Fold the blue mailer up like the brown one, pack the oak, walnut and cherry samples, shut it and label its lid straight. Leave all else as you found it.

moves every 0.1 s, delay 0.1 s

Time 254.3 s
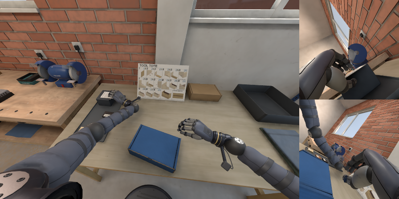C543 R541618318431562538446421530012t515533624i521560625m504560625r487560621l473563609e627595227 L428633405426547548540588474030t515476624i521431625m504430625r488430622l473428609e434607309 E511543

Li500504500m500504500r500505500
Lt500497500i500504500m500504500r500505500l500505500
Lt500497500i500504500m500504500r500505500l500505500
Lt500497500i500504500m500504500r500505500l500505500
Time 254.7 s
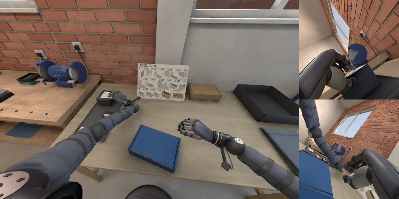C543 R541618318431562538446421530012t515533624i521560625m504560625r487560621l473563609e627595227 L428633405426547548540588474021t515471624i521436625m504435625r488436622l473434609e434607309 E511543

Lt500497500i500505500m500504500r500505500l500506500
Lt500497500i500505500m500504500r500505500l500506500
Lt500497500i500505500m500504500r500505500l500506500
Lt500496500i500505500m500504500r500505500l500506500
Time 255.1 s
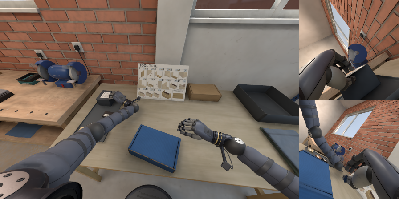C543 R541618318431562538446421530012t515533624i521560625m504560625r487560621l473563609e627595227 L428633405426547548540588474012t515468624i521441625m504440625r488443622l473442610e434607309 E511543

Lt500496500i500505500m500504500r500505500l500505500
Lt500496500i500505500m500504500r500504500
Lt500496500i500505500m500505500
Lt499496500i500501499m500505500
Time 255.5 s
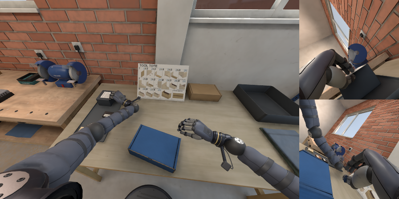C543 R541618318431561538446421530012t515533624i521560625m504560625r487560621l473563609e627595228 L428633405426547548539588474003t516464624i521446626m504445625r488448622l473447610e434607309 E511543

Lt500498500i500503499m499500500l500503500
Lt500492498i500505498m500500499r500502499
Lt501488495i499508497m500502498
Lt501486495i499509497m501503498r500502499
